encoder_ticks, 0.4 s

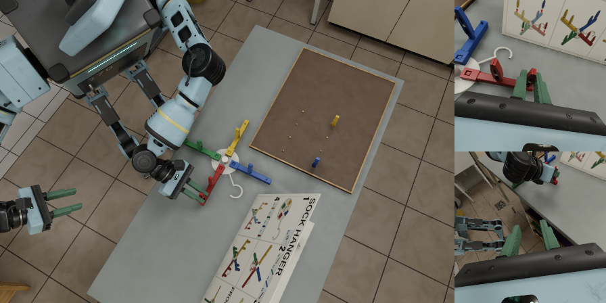R joints 61 64 -5 107 -61 88 -49, 456 -314 172, 11 81 -58, 99 -13 0, 37. L joints 128 -8 -114 77 -131 89 119, 631 -27 52, 76 34 -55, 42 -91 3, 14. Torso joints 342. Base. Camera 919 -109 1058, -33 21 -92, 61 79 -4
2744,2773,1992,3267,1358,3052,1493,37,3503,1960,750,2925,557,3064,3399,14,342,0,0,2048

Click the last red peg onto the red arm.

2744,2774,1993,3268,1358,3053,1493,37,3510,1964,759,2931,568,3066,3391,0,342,0,0,2048
